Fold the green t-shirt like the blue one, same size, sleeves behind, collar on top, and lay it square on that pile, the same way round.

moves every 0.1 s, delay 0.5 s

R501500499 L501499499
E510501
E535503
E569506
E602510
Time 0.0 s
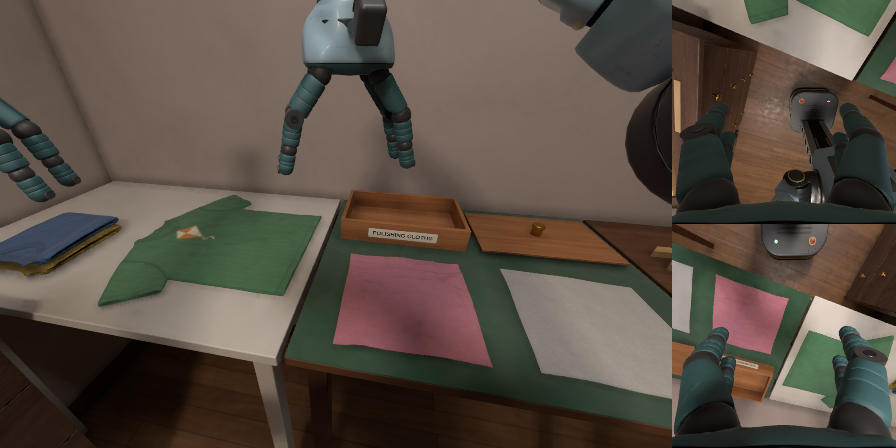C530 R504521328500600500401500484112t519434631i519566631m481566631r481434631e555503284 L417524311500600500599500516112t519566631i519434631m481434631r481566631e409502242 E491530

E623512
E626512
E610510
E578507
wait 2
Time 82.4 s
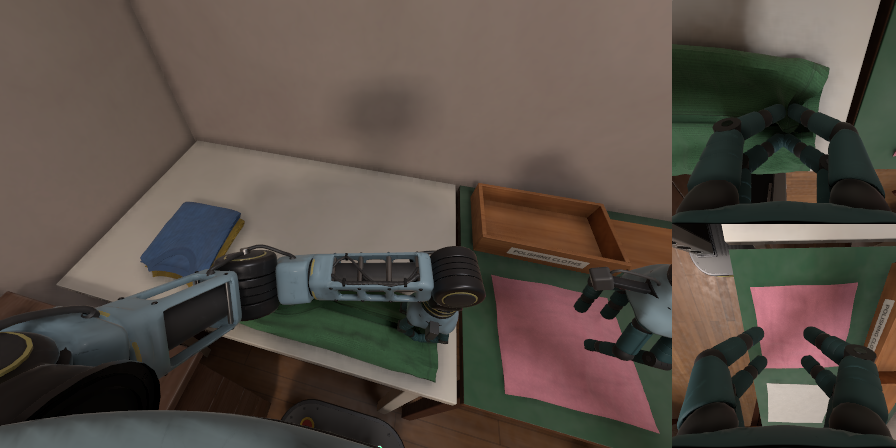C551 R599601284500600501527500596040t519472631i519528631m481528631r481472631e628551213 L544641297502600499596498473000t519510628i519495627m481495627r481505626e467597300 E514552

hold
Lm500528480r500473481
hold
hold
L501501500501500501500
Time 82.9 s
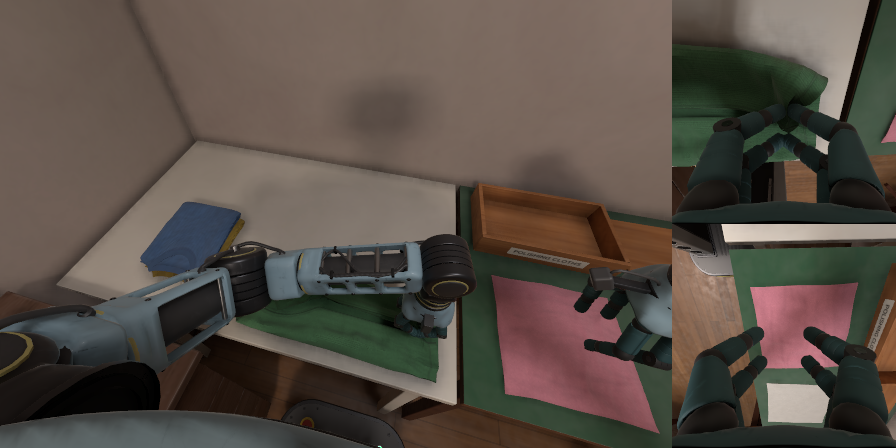C551 R599602284500600501527500596040t519472631i519528631m481528631r481472631e628551213 L542637297506600498596494473000t519510628i519495627m481495627r481505627e464597301 E514552

L502504500
L504506500501500503500
L505508500501500503500
L506508500501500503500
L506509501501500503500
L505509501
L505508501501500502500
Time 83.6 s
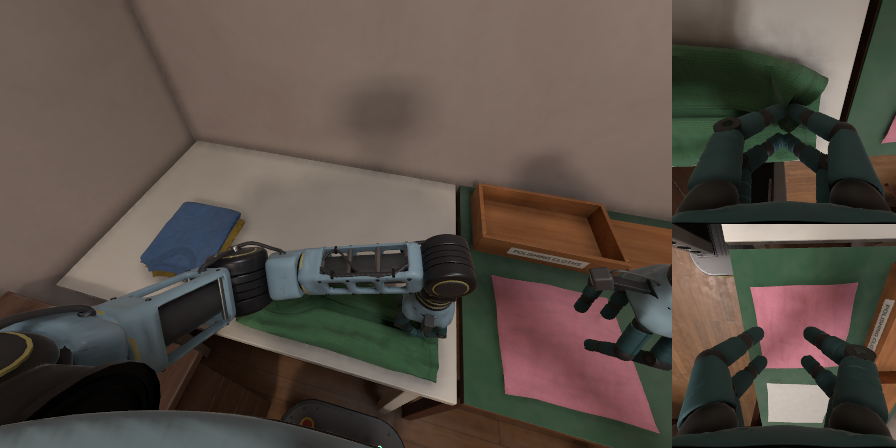C551 R599602284500600501527500596040t519472631i519528631m481528631r481472631e628551213 L543638298505600498596495473000t519510628i519495627m481495627r481504627e465597300 E514552

L504507501
L504505501m500527481
L503503500t500484493i500521488m500520488r500481488
L504501499t500497499i500503499m500503499r500498499
L503500498t500506502i500490503m500490503r500511504
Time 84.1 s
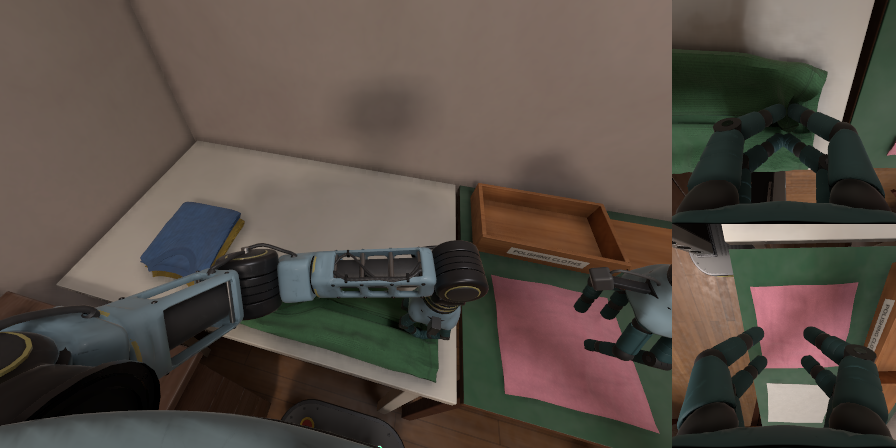C551 R599602284500600501527500596040t519472631i519528631m481528631r481472631e628551213 L545642298500600499596499473000t519510628i519495627m481495627r481504627e469596299 E514552

L503499498t500510502i500485504m500486503r500515504
L502499499t500511502i500483503
L502499499i500490501m500491501r500509501
L502499499t500504500i500494500m500493500r500507500
L502499498t500505500i500495500m500493500r500507500
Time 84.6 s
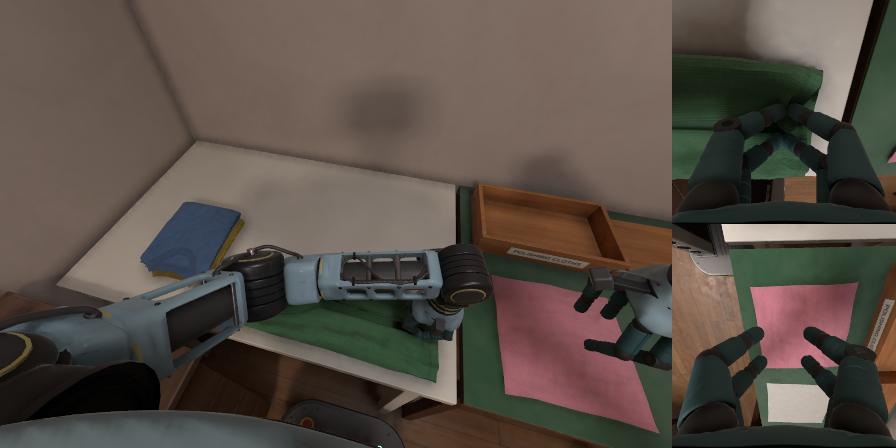C551 R599602284500600501527500596040t519472631i519528631m481528631r481472631e628551213 L548643298500600500596500473002t519511629i519493628m481493629r481507628e471596298 E514552

L502499498
Lt500506500i500495500m500494500r500506500
L502499499i500496500m500495500r500505500
L502499499t500505500i500494500m500494500r500506500
L502496498500500501500t500504500m500495500r500505500
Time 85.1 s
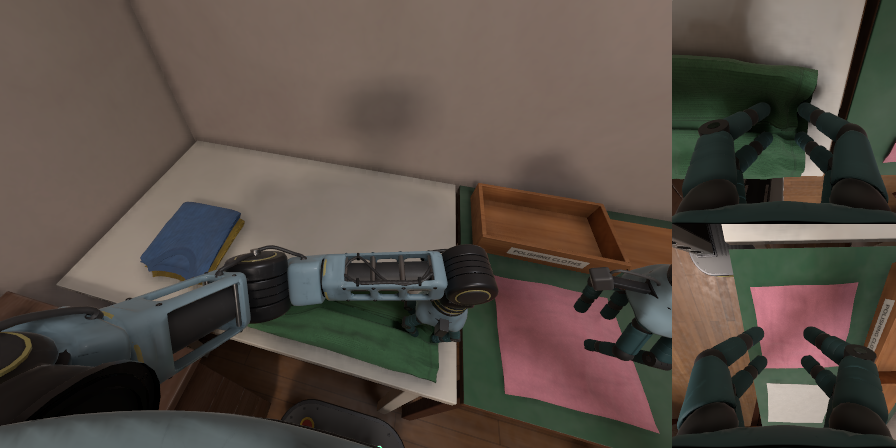C551 R599602284500600500527500596040t519472631i519528631m481528631r481472631e628551213 L549643298500600500596500473030t519523631i519477631m481477631r481523631e473595298 E514552

L501492497t500505500i500494500m500494500r500506500
L500489496501500502500t500504500i500495500
L499488495501500503500t500505500i500494500m500495500r500505500
L499489494501500503500i500496500
L498491493501500503500e507494502
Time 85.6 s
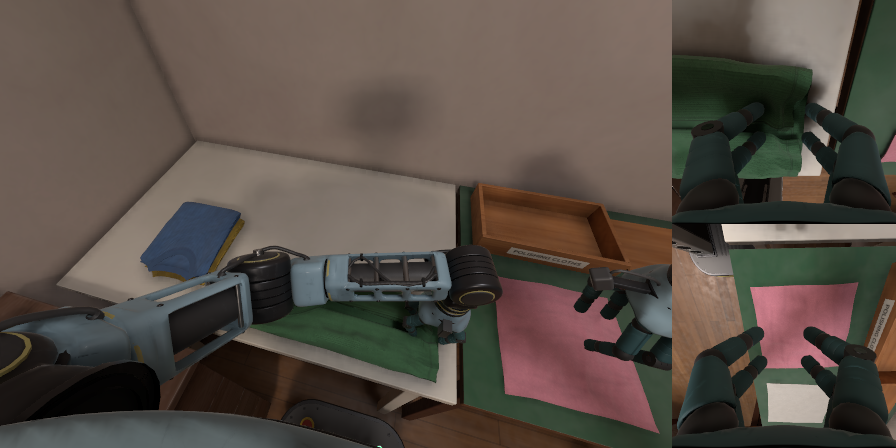C551 R599602284500600500527500596040t519472631i519528631m481528631r481472631e628551213 L550643298500600500596500473044t519531631i519470631m481470631r481530631e474595298 E514552

hold
L498497496r500501500
hold
hold
hold
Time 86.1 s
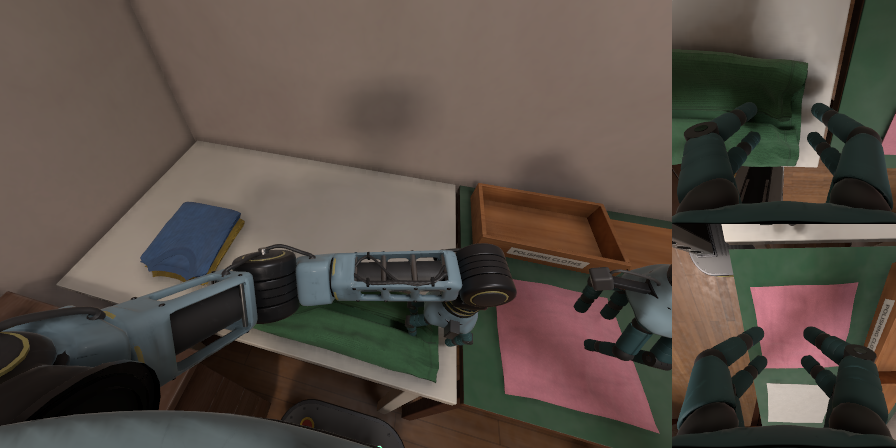C551 R599602284500600500527500596040t519472631i519528631m481528631r481472631e628551213 L550639296496600501596504473057t519537631i519464631m481464631r481536631e476593298 E514552

hold
L497504500
L496508500
L495512500
L495513500
L496512500
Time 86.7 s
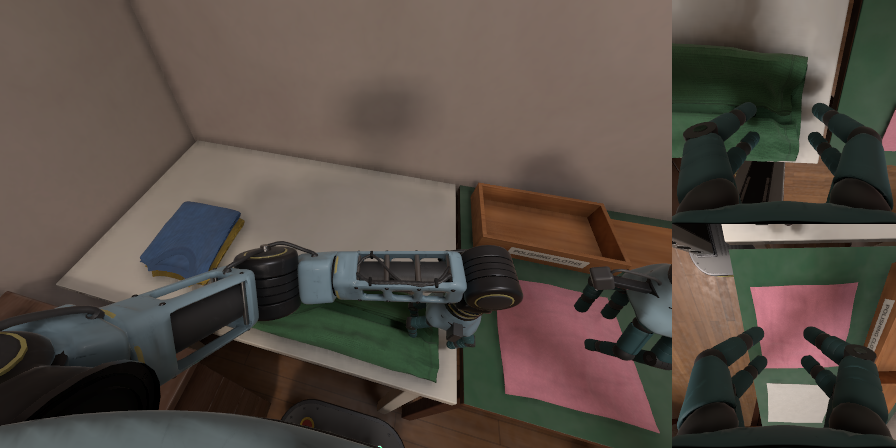C551 R599601284500600501527500596040t519472631i519528631m481528631r481472631e628551213 L550638295495600501596505473057t519537631i519463631m481464631r481537631e477592298 E514552

L498510500
L499508500
L499505500
L499503499
hold
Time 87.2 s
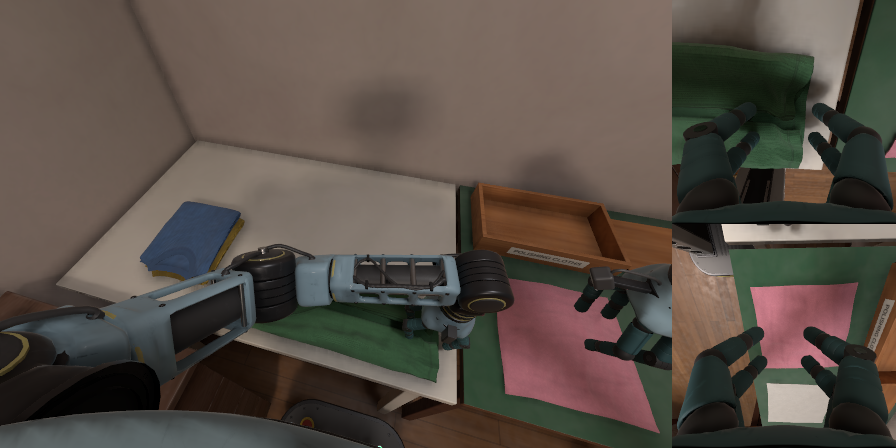C551 R599601284500600501527500596040t519472631i519528631m481528631r481472631e628551213 L549642295495600501596505473057t519537631i519463631m481464631r481537631e475594298 E514552

hold
hold
hold
L499501500
L499502500
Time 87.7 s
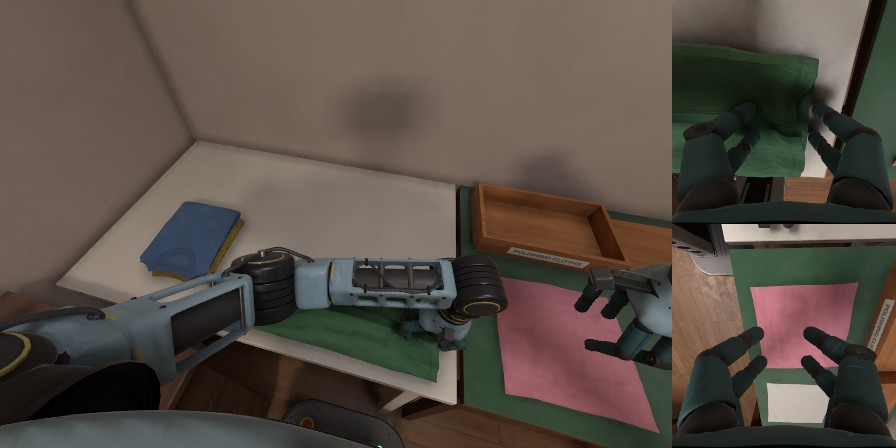C551 R599601284500600501527500596040t519472631i519528631m481528631r481472631e628551213 L549644295495600501596505473057t519537631i519463631m481464631r481537631e475595297 E514552

L499503500
L498504499
hold
Lt500499500i500501500m500501500r500499500
L498503500t500494500i500509500m500509500r500491500
L497503500t500488498i500518497m500518497r500482497
L495503500t500478495i500532491m500531491r500468491
L495502501t500479494i500530490m500530490r500470490
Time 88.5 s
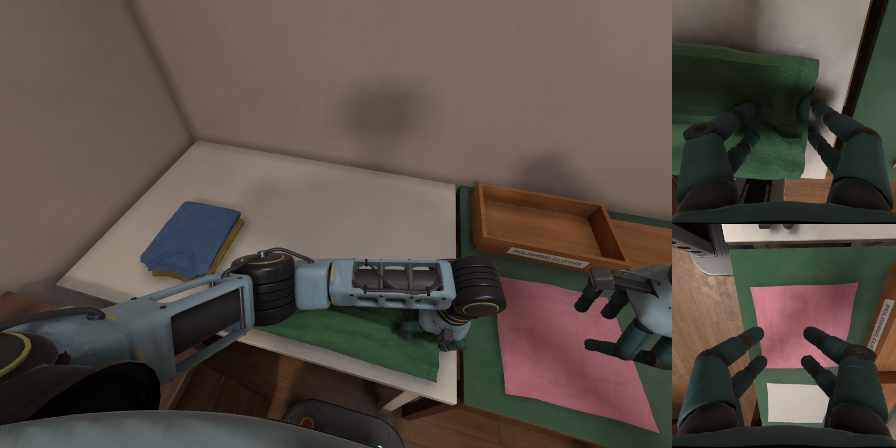C551 R599601284500600501527499596040t519472631i519528631m481528631r481472631e628551214 L549645296496600501596505473057t519537631i519463631m481463631r481537631e475595297 E514552

L496501500t500488498i500517496m500517496r500484496
L496500500t500496501i500504501m500505501r500496501
L496500500t500502502i500496503m500499502r500502502
L495501500t500508503i500488504m500490503r500510504
L495501501t500512503i500483505m500484504r500515504
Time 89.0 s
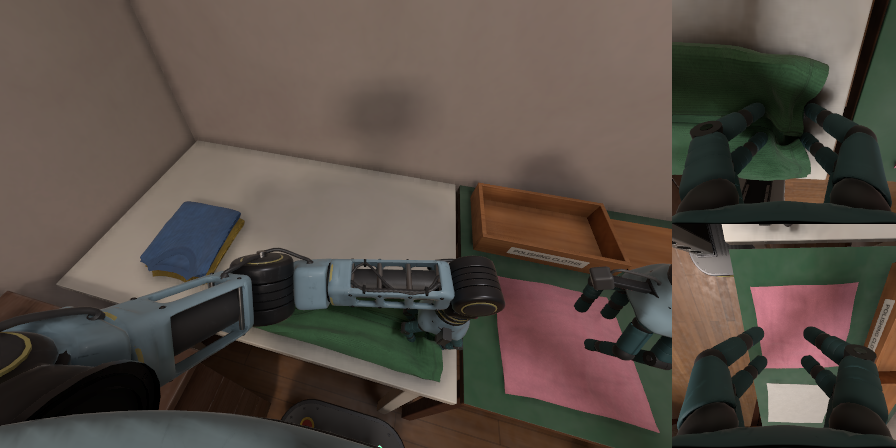C551 R599601284500600501527500596040t519472631i519528631m481528631r481472631e628551214 L548645296495600501596505473020t519520628i519484627m481484627r481515627e474595297 E514552

L495501501t500508502m500485504
Lt500507502i500487504m500487504r500507502
L496503500i500489503m500490503r500505502
Lt500504501m500491502r500504501
Lt500503501i500492501
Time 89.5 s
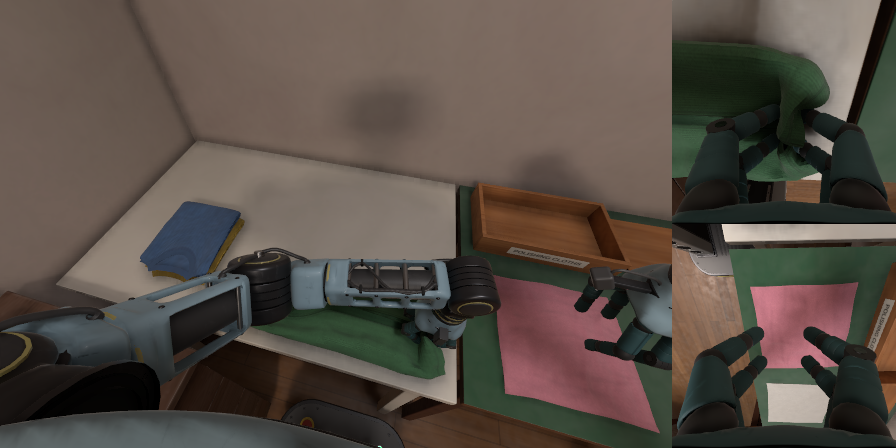C551 R599601284500600501527499596040t519472631i519528631m481528631r481472631e628551214 L547645296495600501596505473015t519518629i519487627m481487628r481515628e473596298 E514552

L497504500
hold
Lt500500501i500499500m500499500r500499500
Lt500495499i500508498m500508498r500492498
Lt500491497i500516496m500515496r500486496
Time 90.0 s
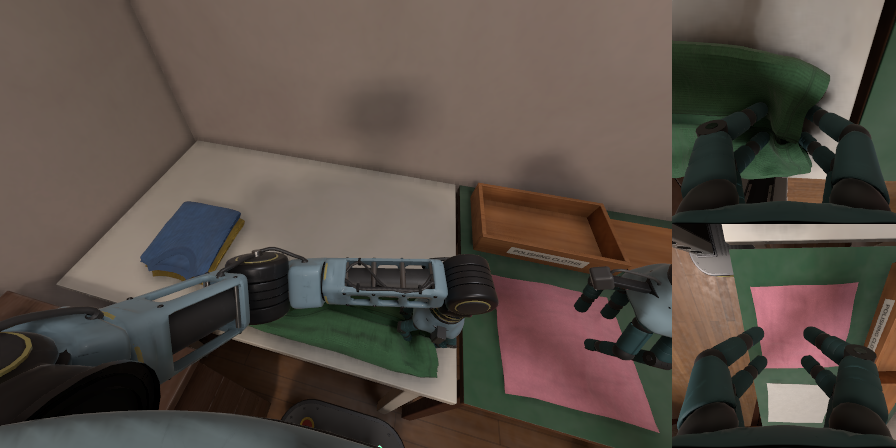C551 R599601284500600501527500596040t519472631i519528631m481528631r481472631e628551214 L546645296495600501596505473035t519526631i519474631m481474631r481524631e472596298 E514552

L498504500500500501500t500488496i500518495m500518495r500484495
Lt500492498i500512497m500512497r500490497
Lt500498500i500504500m500504500r500497500
Lt500501502i500498502m500498502r500502502
Li500496503m500497503r500503503
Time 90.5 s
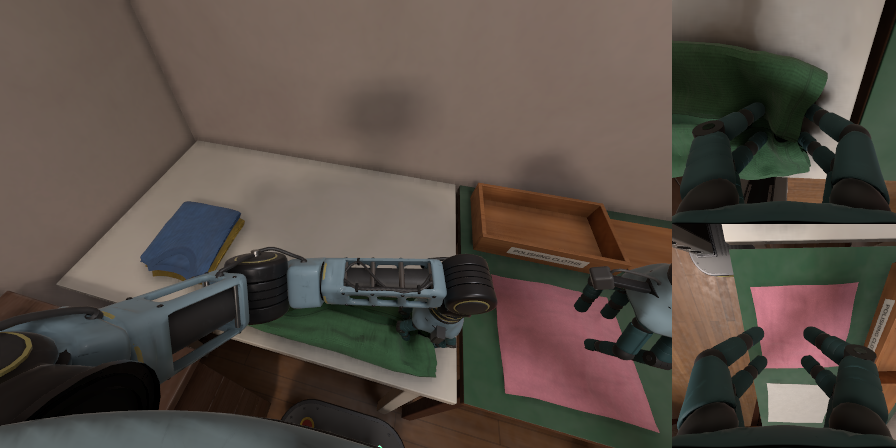C551 R599601284500600501527500596040t519472631i519528631m481528631r481472631e628551214 L546645297495600502596505473029t519523630i519477630m481477630r481519630e472596298 E514552

Lm500496502r500503502
hold
Lt500501501i500497502m500497502
Lm500497502
L497503500t500503501i500495502m500495502r500503501
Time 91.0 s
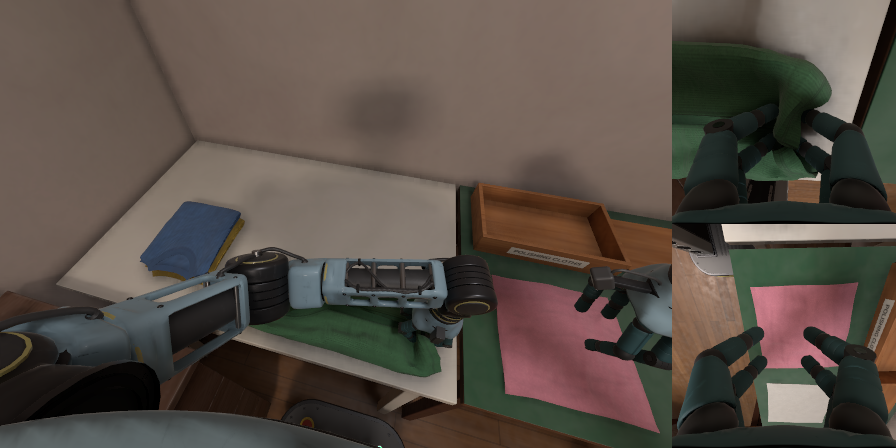C551 R599601284500600501527500596040t519472631i519528631m481528631r481472631e628551213 L546645296494600502596506473013t519516629i519487628m481487628r481513629e472596298 E514552

L496503500t500504501i500494502m500494502r500505501
L495502500t500505501i500493502m500493502r500506501
L495502500t500503501i500495502m500495502r500504501
L495503501i500495502m500495502r500503501
L495503501i500497501m500497501r500501500
L495503501t500492498i500511497m500511497r500487496
L495503501t500483493i500523490m500523490r500475489
L495502500t500475488i500533480m500534480r500465479
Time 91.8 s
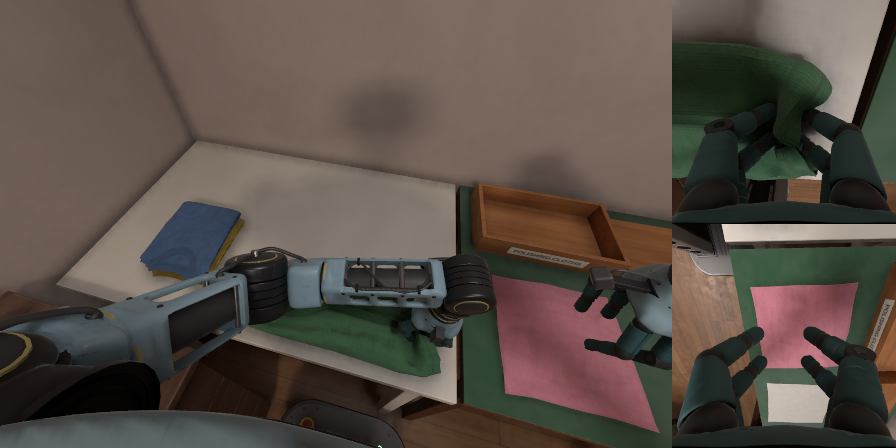C551 R599601284500600501527500596040t519472631i519528631m481528631r481472631e628551214 L545645297495600502596506473018t519518630i519484630m481484630r481518630e472596298 E514552

L496501500t500479489i500530481m500530480r500469480
L495501500i500529481
L494502500
L494502500
L495502501
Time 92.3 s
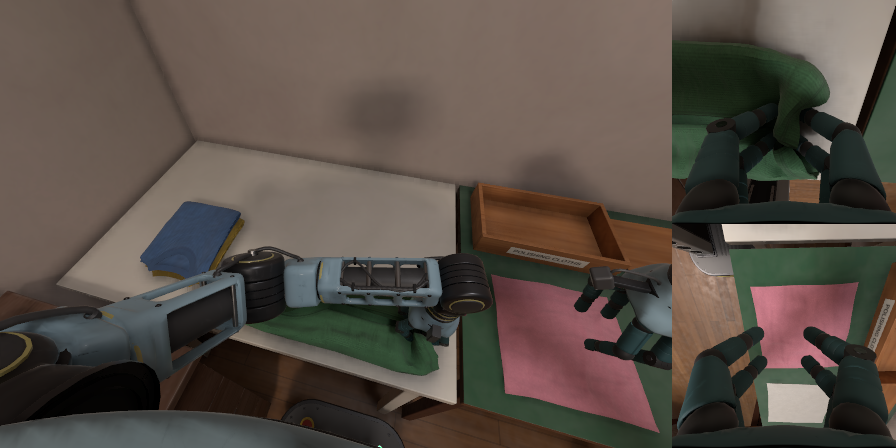C551 R599601284500600500527500596040t519472631i519528631m481528631r481472631e628551214 L544645297495600502596506473004t519511628i519492628m481491628r481510628e471596298 E514552

L496502500
hold
hold
L498503500
hold
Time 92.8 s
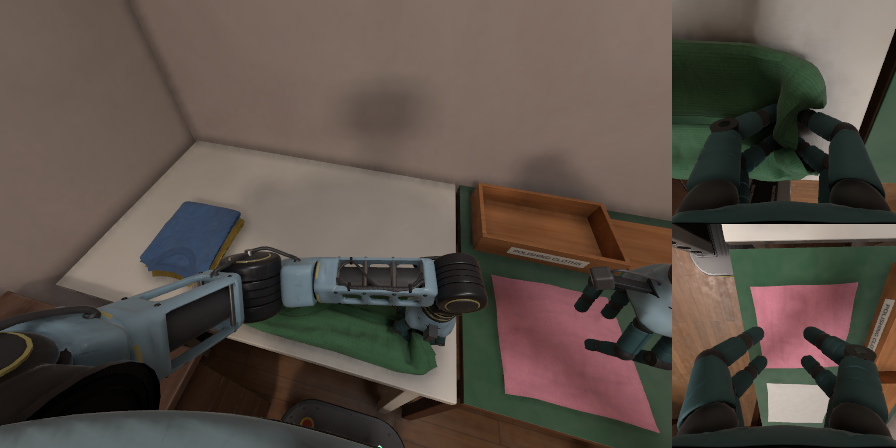C551 R599601284500600501527500596040t519472631i519528631m481528631r481472631e628551214 L543645297495600502596505473003t519511628i519492627m481491628r481509628e469597299 E514552

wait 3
L497500500500501499500
L497497500
L496492500499501497500
L496488499499500497500
L495485500499500496500
L494483500499500495500m500530480
L493483501498500495500
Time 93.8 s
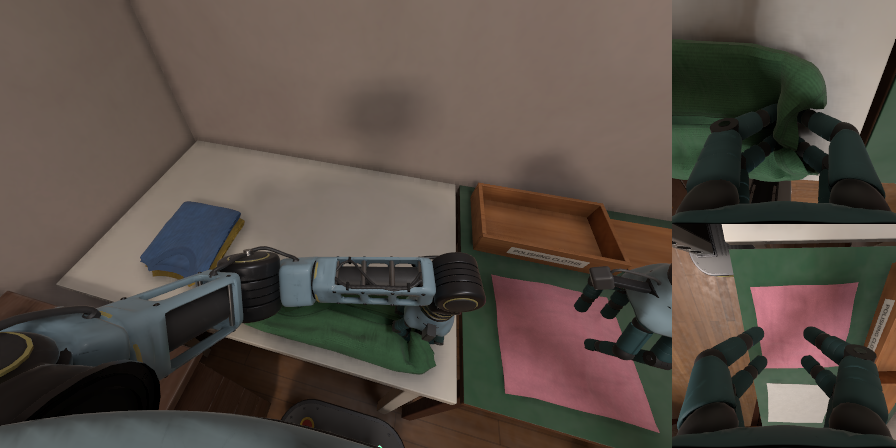C551 R599601284500600501527500596040t519472631i519528631m481528631r481472631e628551214 L542645298495600502596505473003t519511628i519492627m481491628r481509628e468597299 E514552

L492483501498500495500
L493485501498500495500
L493487501499500496500
hold
hold
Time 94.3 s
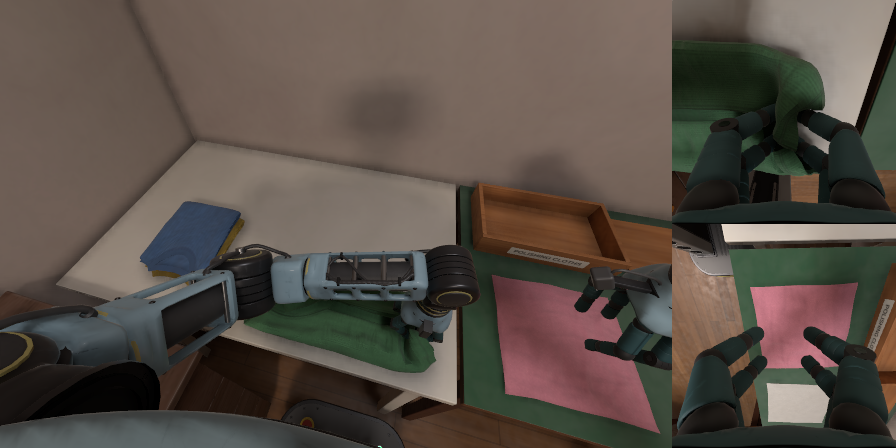C551 R599601284500600501527500596040t519472631i519528631m481528631r481472631e628551213 L541640298500600500596500472003t519511628i519492628m481491628r481509628e464597300 E514552

hold
hold
L495496500499500498500
L492493501499500496500
L489490502499500495500
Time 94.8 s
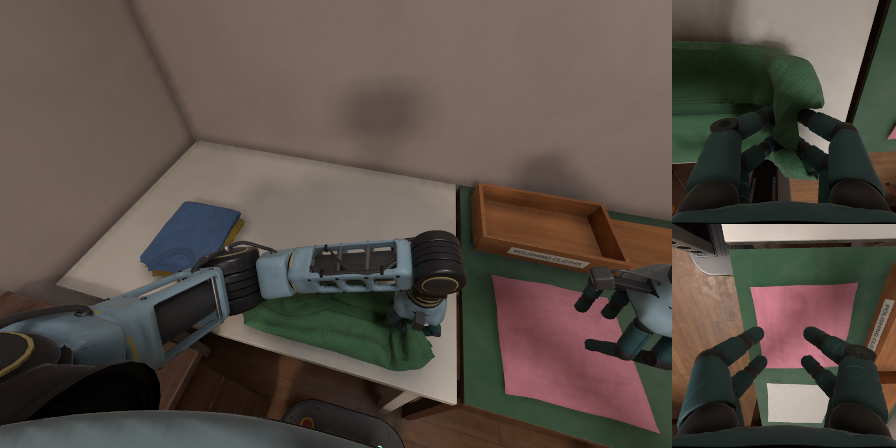C551 R599601284500600501527500596040t519472631i519528631m481528631r481472631e628551213 L539635298506600498596494473003t519511628i519492627m481492628r481510628e461597301 E514552

L487489503499500496500
L486489503499500496500
L486489503499500496500
L485488504498500496500e482498504
L485487504498500496500e481497504
L483486504498500495500
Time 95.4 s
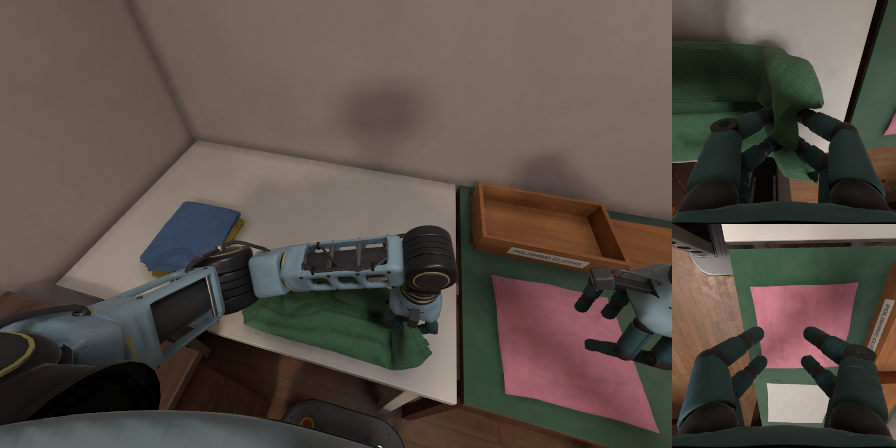C551 R599601284500600501527500596040t519472631i519528631m481528631r481472631e628551213 L537633299510599497596490473003t519511628i519492627m481492628r481510628e457598302 E514552

L483485504499500495500
L482484504499500495500
L482483504499500495500r500469479
L480482505498500494500
L479481505498501494500
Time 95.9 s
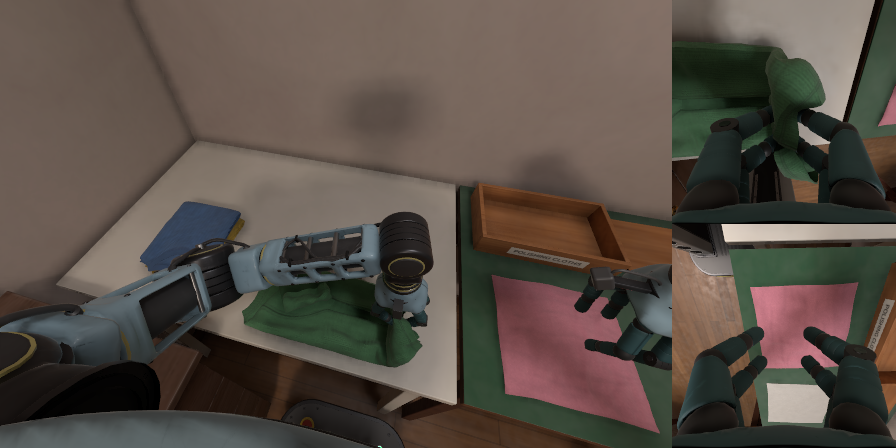C551 R599601284500600501527500596040t519472631i519528631m481528631r481472631e628551213 L531628300515599495595484473002t519511628i519492627m481492628r481510628e449598303 E514552

L478481505498501494500t500479489
L478482505498500494500
L478483505498500493500
L478485506498500493500i500529481
L477487506498500493500r500468479
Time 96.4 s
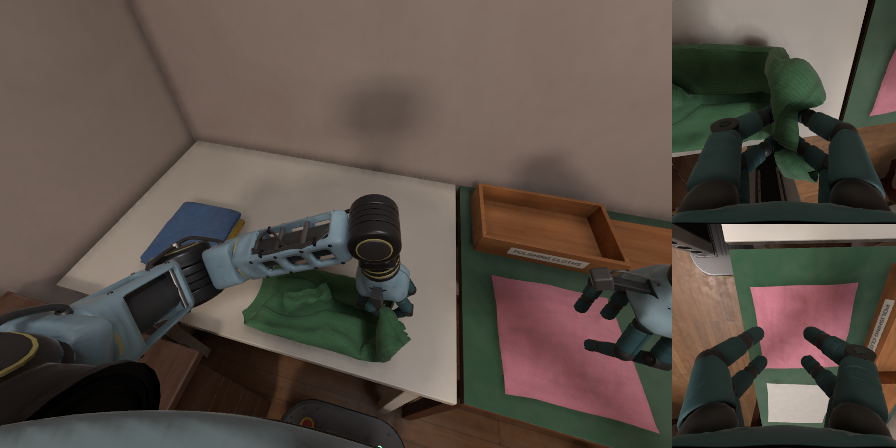C551 R599602284500600501527500596040t519472631i519528631m481528631r481472631e628551213 L524622302523597494593476474002t519511628i519492627m481492628r481510628e440598303 E514552

L476488506498500493500
L476490506497500492500
L476491506497500492500
L476493507497500492500
L475495506498500492500
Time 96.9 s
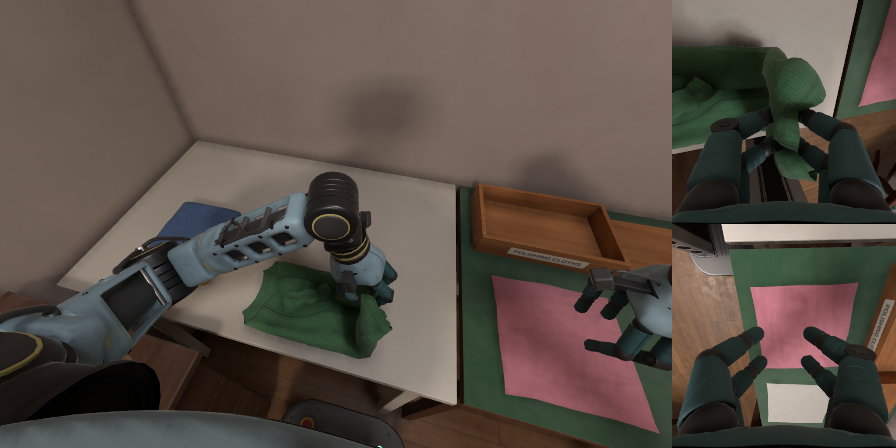C551 R599602284500600501527500596040t519472631i519528631m481528631r481472631e628551213 L516615305532594491591467474002t519511629i519493627m481492628r481510629e429597302 E514552

L475499507498500492500
L475503507498500492500
L475508507498500492500
L475512507498500492500
L475515506498500492500e467488475
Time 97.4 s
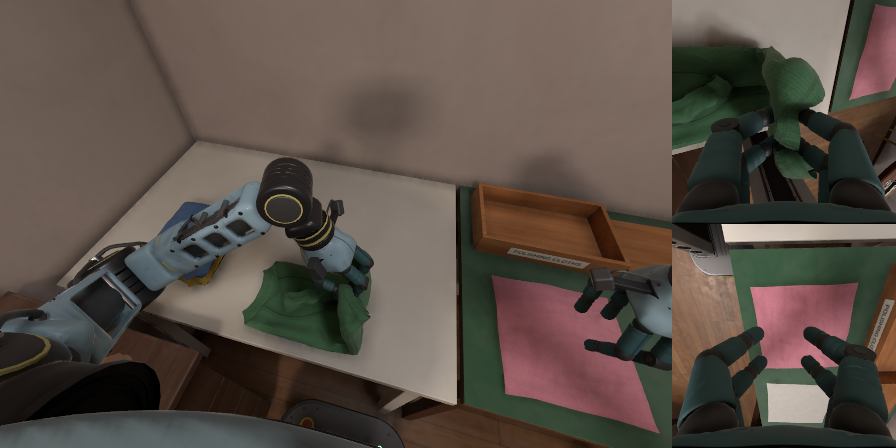C551 R599602284500600501527500596040t519472631i519528631m481528631r481472631e628551213 L507611307542590488586456476002t519511629i519493627m481492628r481510629e416595296 E514552

L476516506498500492500r500467478
L477517506498500493500
L478517505498500493500
L479517505498500494500
L480517505499500494500
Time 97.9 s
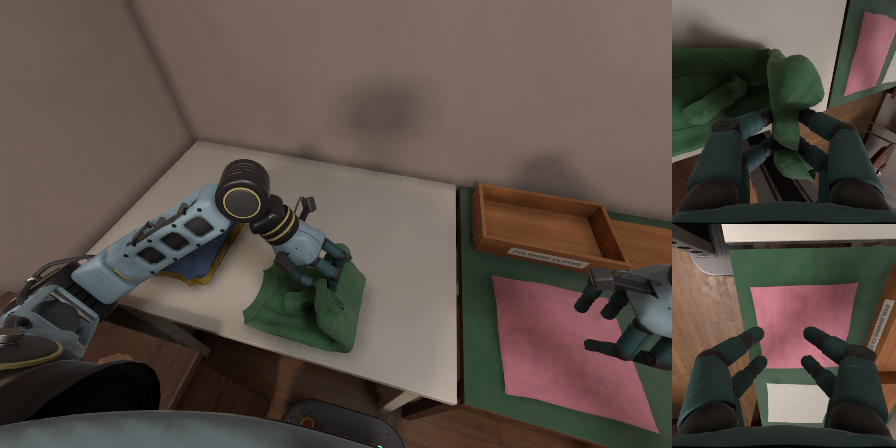C551 R599602284500600501527500596040t519472631i519528631m481528631r481472631e628551213 L497613310552584485581446477002t519512629i519493627m481493628r481510629e402592286 E514552

L482517504499500494500t500478488
L483518504499500495500
L485517503499500495500
L486516503499500496500
L487514502499500497500
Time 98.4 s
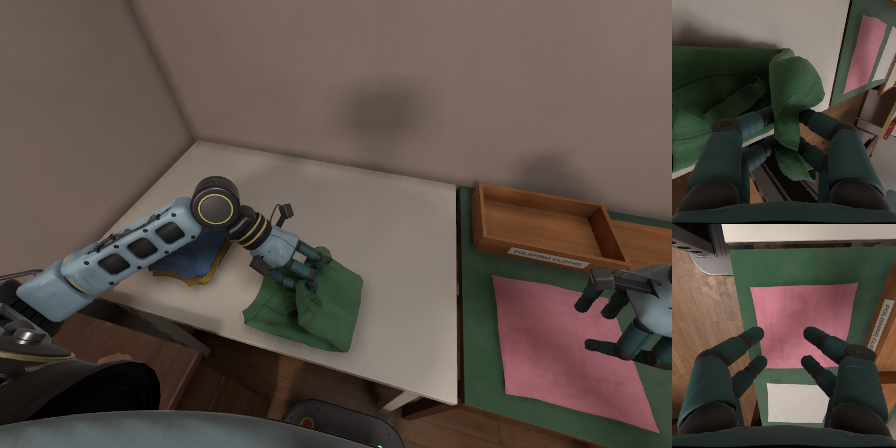C551 R599601284500600501527500596040t519472631i519528631m481528631r481472631e628551213 L489620313560578483575437479002t519512629i519493627m481493628r481511629e393587278 E514552

L488512502499500498500
L489511502499500498500
L490510502
L491510501500500498500
L492509501
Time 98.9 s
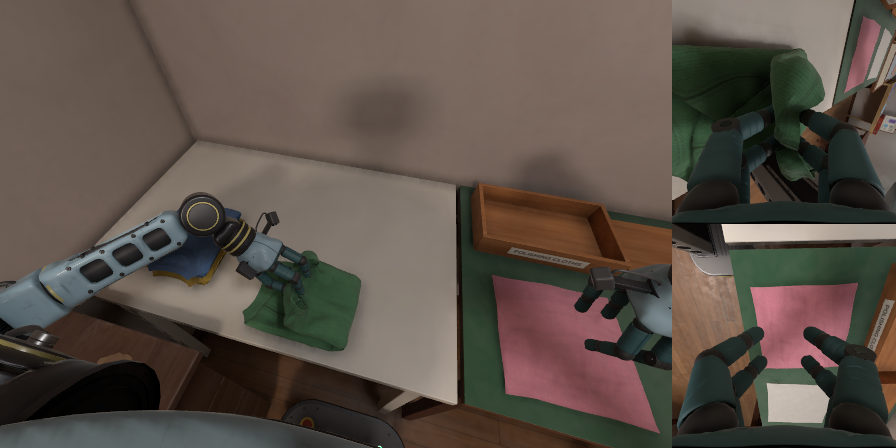C551 R599601284500600500527500596040t519472631i519528631m481528631r481472631e629551213 L483627315566573481570432480002t519512629i519493627m481493628r481511629e390585273 E514552

L493508501
L494507501500500499500
L495506501
L495505500
L497504500
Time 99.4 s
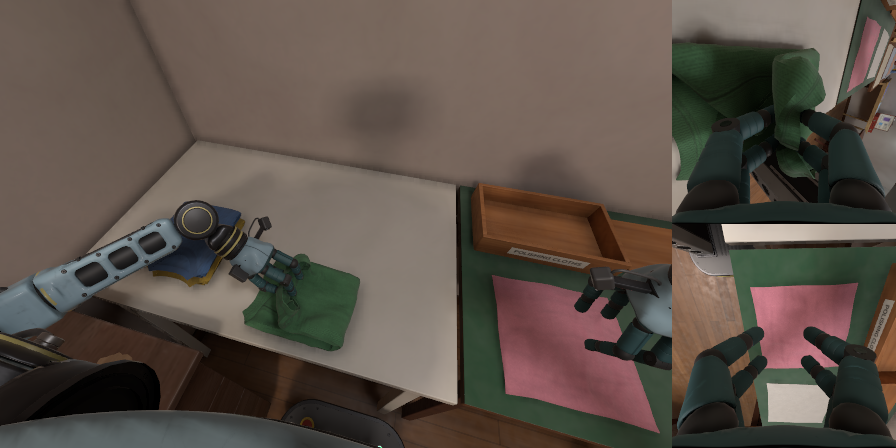C551 R599601284500600500527500596040t519472631i519528631m481528631r481472631e629551213 L479631316568571481568430481002t519512629i519493627m481493627r481511629e389585271 E514552

hold
hold
hold
hold
L499499499
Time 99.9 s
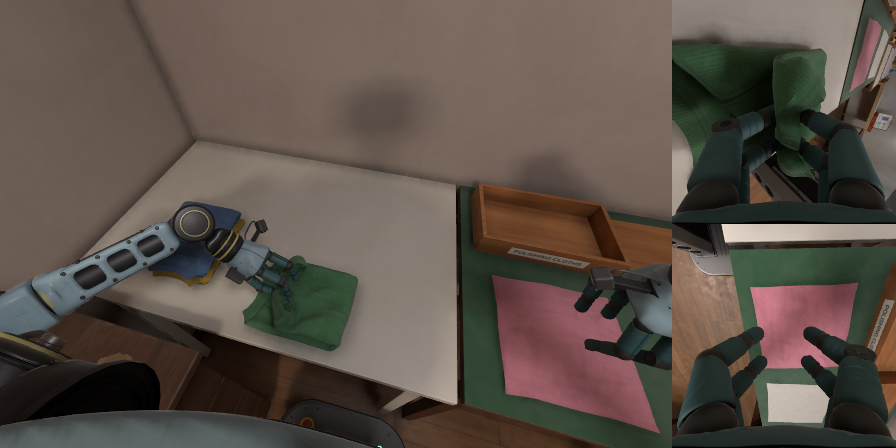C551 R599601284500600500527500596040t519472631i519528631m481528631r481472631e629551213 L476634316568570481568429481002t519512629i519493627m481493627r481511629e389585270 E514552

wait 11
L498499499502500507500t500482491i500523486m500524486r500472483
L497499499503500514500t500483492i500521488m500521488r500474485
L496499500504500517500t500488495i500514493m500515493r500481490
L496499501504500515500t500499500i500499501m500499500r500497498
L496500501504500513500t500507502i500488504m500489503r500508502
L496501500504500512500t500510502i500486503m500486503r500511502
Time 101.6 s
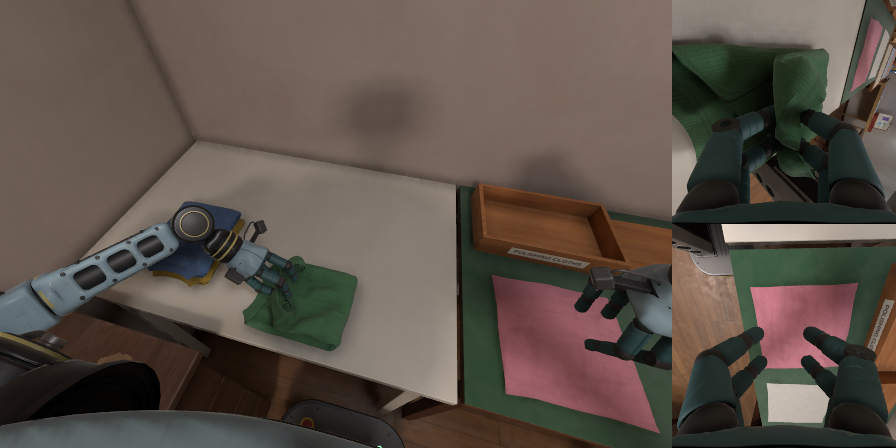C551 R599601284500600500527500596040t519472631i519528631m481528631r481472631e629551213 L476634317568571481568429481002t519512629i519493627m481493627r481511629e389585270 E514552

L496501500504500511500t500512501i500483502m500484502r500514501
L495501500503500511500t500506500i500491501m500492501r500508500
L495500501503500510500t500505500i500494500m500494500r500506500
L495500501503500510500t500505500i500495500m500494500r500506500
L495500501503500509500
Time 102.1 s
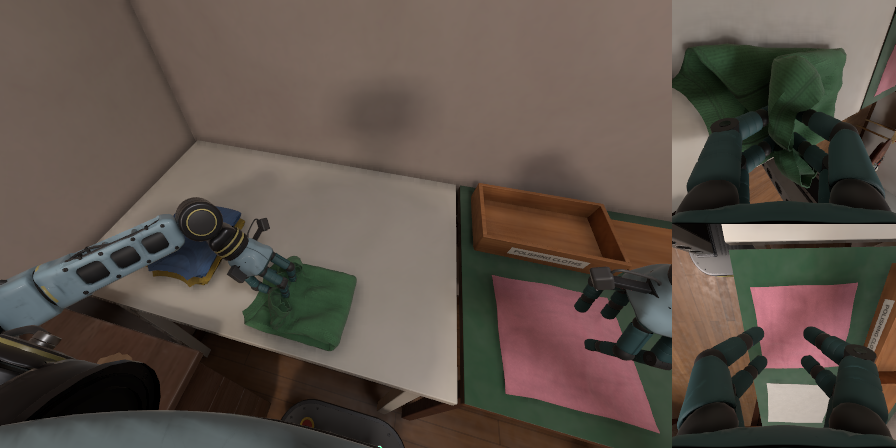C551 R599601284500600500527500596040t519472631i519528631m481528631r481472631e629551213 L474635317552584485581445477012t519515630i519487630m481487630r481514630e389583274 E514552

L495500501503500509500t500505500i500495500m500494500r500505500
L495500500502500509500t500504500i500495500r500504500
L496500500502500508500t500505500i500494500m500495500r500505500
L496500500502500508500t500505500i500495500m500495500r500505500
L496500500503500508500t500505500i500495500m500494500r500506500
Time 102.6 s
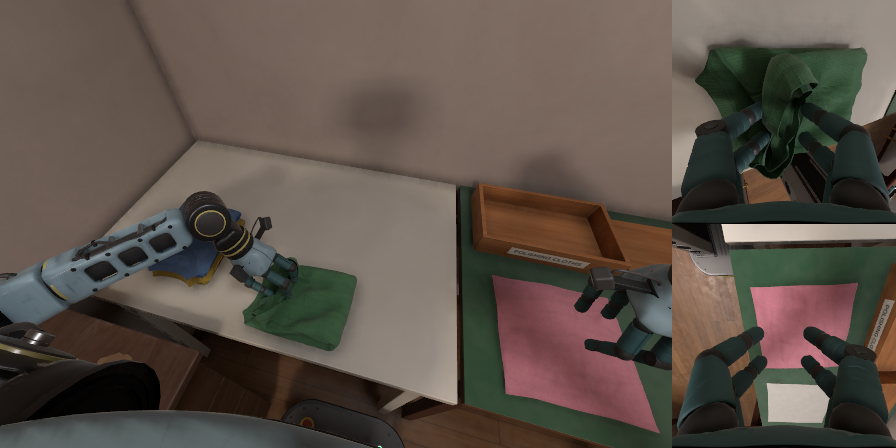C551 R599601284500600500527500596040t519472631i519528631m481528631r481472631e629551213 L472635318539591489588459475037t519527631i519473631m481473631r481527631e390584277 E514552

L495499500503500509500t500505500i500495500m500495500r500505500
L495499501503500509500t500505500i500494500m500495500r500506500
L495499501502500509500t500505500i500495500m500495500r500505500
L496498501502500508500t500505500i500494500m500494500r500506500
L496498500502500508500t500505500i500495500m500494500r500505500
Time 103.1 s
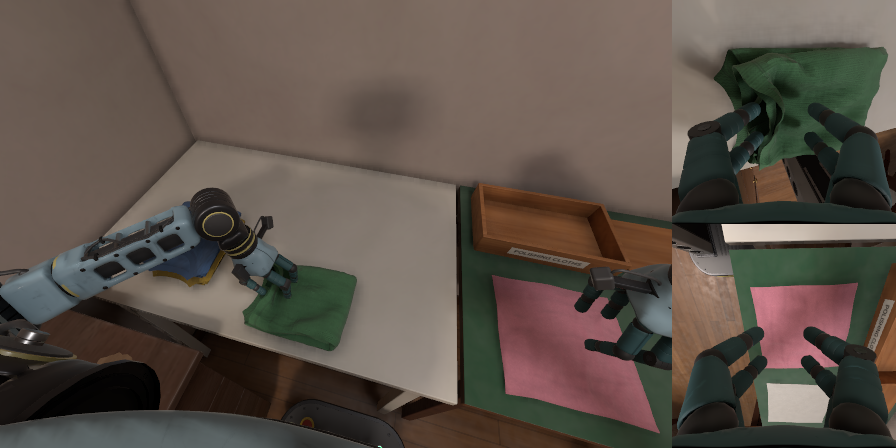C551 R599601284500600500527500596040t519472631i519528631m481528631r481472631e629551213 L470635318528596492592470474051t519534631i519466631m481466631r481533631e392585279 E514552

L496498500503500508500m500496500r500504500
L497499500502500506500
L498499500
hold
hold
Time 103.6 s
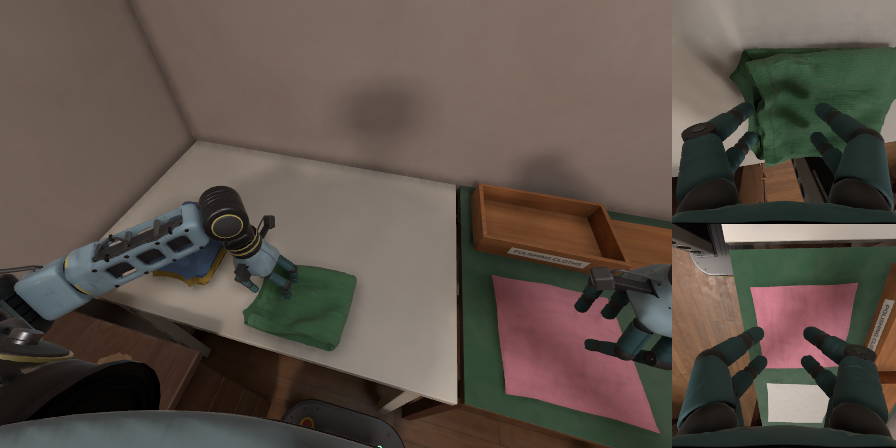C551 R599601284500600500527500596040t519472631i519528631m481528631r481472631e629551213 L468635319517598495595483473066t519542631i519459631m481459631r481541631e394586282 E514552

hold
hold
L500498499
L500496499t500494500i500506500m500506500r500494500
L501494498500500501500t500488500i500512500m500512500r500488500
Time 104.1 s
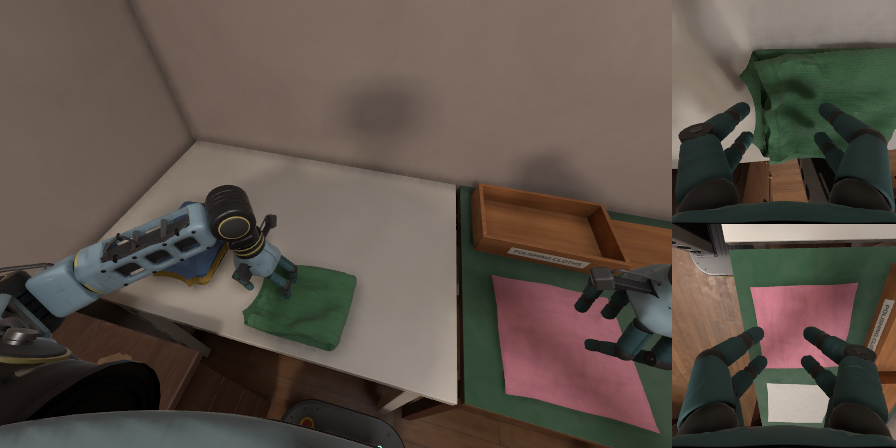C551 R599601284500600500527500596040t519472631i519528631m481528631r481472631e629551213 L467635319510599497596489473071t519544631i519457631m481456631r481544631e396587283 E514552

L502493498t500496500i500502500m500503500r500497500
L503493498t500492499i500512499m500513499r500487499
L505492497500500501500t500496500i500505500m500505500r500495500
L507492496t500491499i500513498m500513498r500487498
L509492496501500502500t500480495i500528492m500527492r500473492
L510492496501500502500t500501500i500498500m500498500r500502500
L512492495501500502500i500491502m500491502r500509502
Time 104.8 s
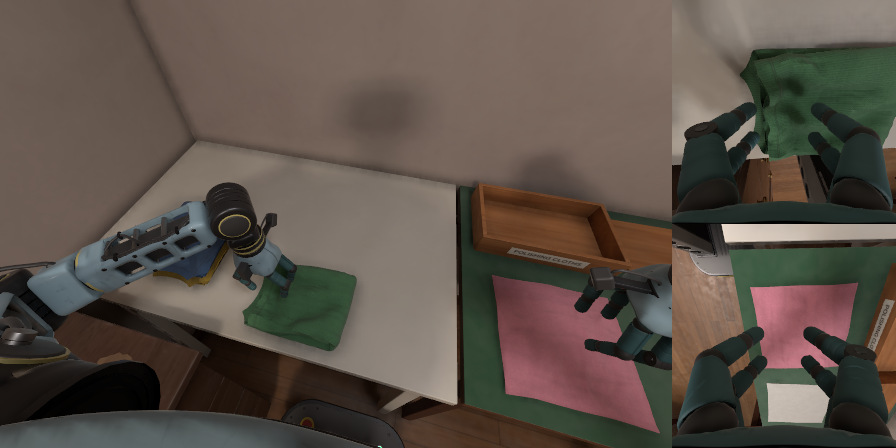C551 R599601284500600500527500596040t519472631i519528631m481528631r481472631e628551213 L468633319509600497596490473055t519536631i519464631m481464631r481536631e396587284 E514552

L517493494501500503500
L522493492501500503500
L528494491501500504500
L533494489501500504500e535512522
L536495488501501505500e537506526
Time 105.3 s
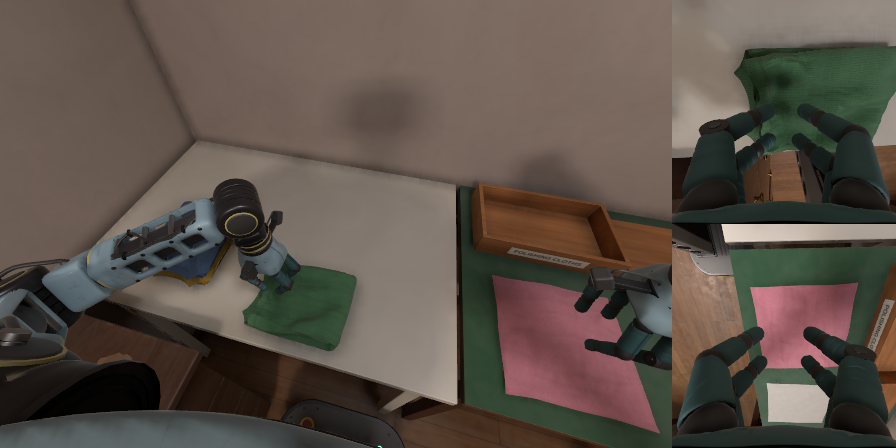C551 R599601284500600500527500596040t519472631i519528631m481528631r481472631e628551213 L471630317507600498596493473036t519528630i519476630m481476630r481524630e400590286 E514552

L536496488501501505500e536500527
L533498489502500504500e534498524
L530500489502500504500e532500519
L527502490501500503500
L524503491501500503500
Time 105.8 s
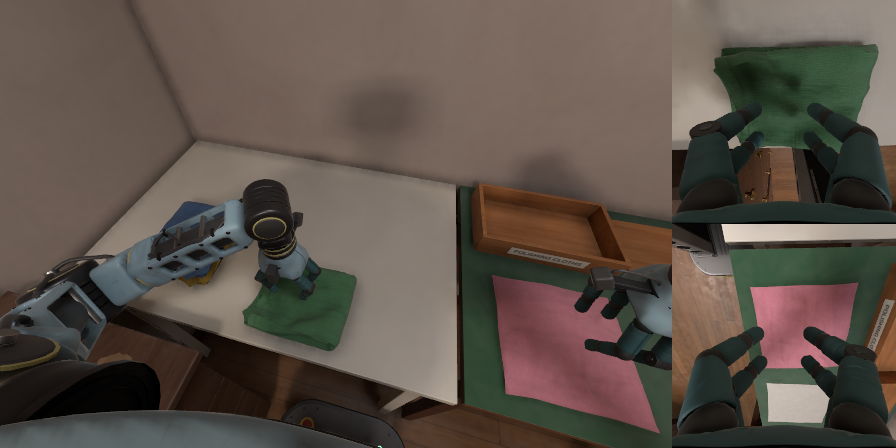C551 R599601284500600500527500596040t519472631i519528631m481528631r481472631e628551213 L483627314501600499596498473046t519532631i519469631m481469631r481531631e412595294 E514552

L522505492501500503500
L520506493501500503500
L518507493501500503500
L516508494501500502500
L514508494501500502500
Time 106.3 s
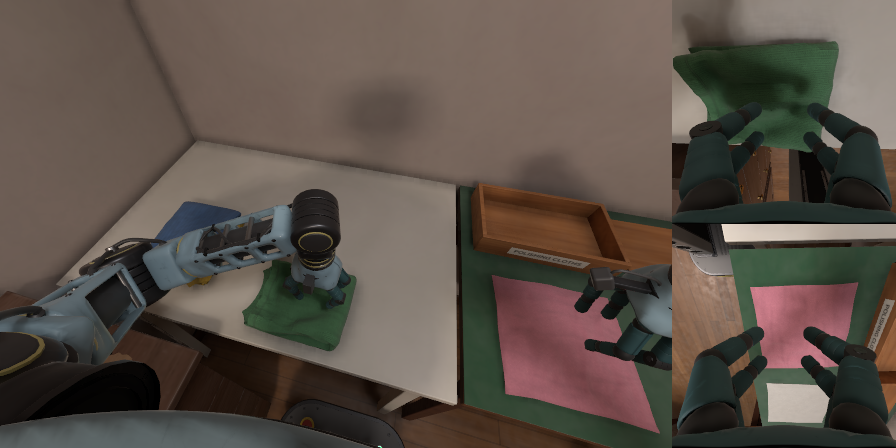C551 R599601284500600500527500596040t519472631i519528631m481528631r481472631e628551213 L495628310495600501596505473046t519532631i519469631m481469631r481531631e425596301 E514552

L511507495
L507504496
L503502498
hold
L499500500500500500500
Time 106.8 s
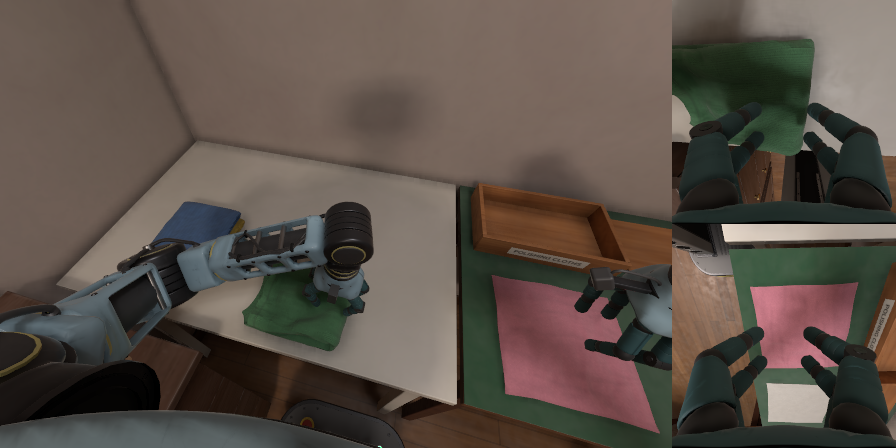C551 R599601284500600500527500596040t519472631i519528631m481528631r481472631e628551213 L503631308491600502596510473046t519532631i519469631m481469631r481531631e434598302 E514552

hold
hold
L499504499
L498509499
L498514499501500500500
L498516500
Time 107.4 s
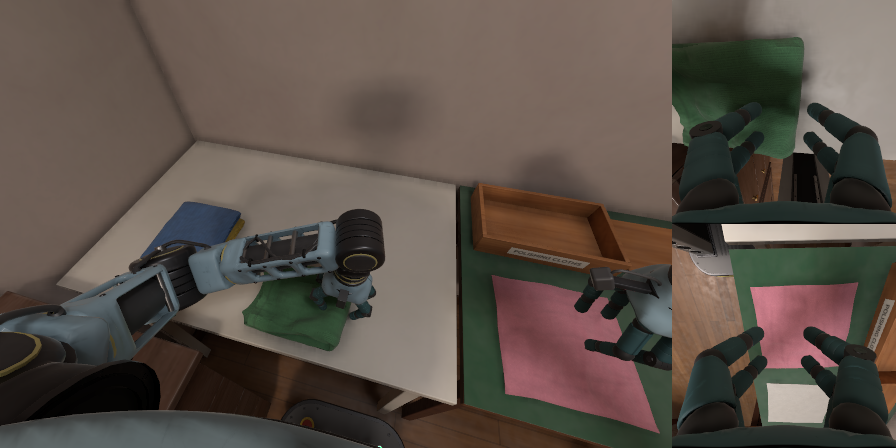C551 R599601284500600501527500596040t519472631i519528631m481528631r481472631e628551213 L505632307490599502596510473046t519532631i519469631m481469631r481531631e437598302 E514552

L499517500
L499517500
L499515499
L499513499
L499511499
